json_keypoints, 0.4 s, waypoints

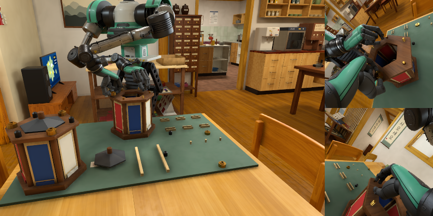R 274 251 215, 16 47 -87, 29 82 50, 14, tips 15 32 124, 24 62 125, 6 62 125, -10 40 66, -21 39 60. L 392 152 194, 0 -1 -100, 97 -25 0, 11, tips 18 -28 106, 17 -65 108, 6 -44 64, -10 -41 57, -22 -41 52. Base. Camera 1122 775 468, -84 -42 -34, -45 89 0
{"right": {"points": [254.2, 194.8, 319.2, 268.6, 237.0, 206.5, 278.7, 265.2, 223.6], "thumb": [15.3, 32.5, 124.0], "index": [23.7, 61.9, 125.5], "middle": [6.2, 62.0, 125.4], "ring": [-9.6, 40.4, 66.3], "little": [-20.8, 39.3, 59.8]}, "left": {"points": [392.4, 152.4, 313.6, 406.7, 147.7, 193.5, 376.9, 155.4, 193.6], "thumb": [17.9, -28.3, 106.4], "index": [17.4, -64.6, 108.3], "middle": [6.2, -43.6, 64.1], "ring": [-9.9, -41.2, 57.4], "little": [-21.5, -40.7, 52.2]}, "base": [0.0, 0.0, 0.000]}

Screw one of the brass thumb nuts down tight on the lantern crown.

{"right": {"points": [255.2, 194.7, 311.9, 267.3, 229.8, 195.2, 282.0, 270.4, 219.4], "thumb": [14.2, 17.1, 126.2], "index": [23.8, 62.0, 125.5], "middle": [6.2, 62.1, 125.4], "ring": [-9.7, 40.6, 66.2], "little": [-21.3, 38.8, 59.6]}, "left": {"points": [391.3, 152.5, 313.6, 398.2, 146.1, 193.6, 383.9, 160.2, 193.7], "thumb": [18.4, -38.4, 101.9], "index": [19.3, -53.8, 102.0], "middle": [6.3, -45.6, 62.7], "ring": [-9.9, -41.8, 56.2], "little": [-21.4, -41.5, 51.3]}}
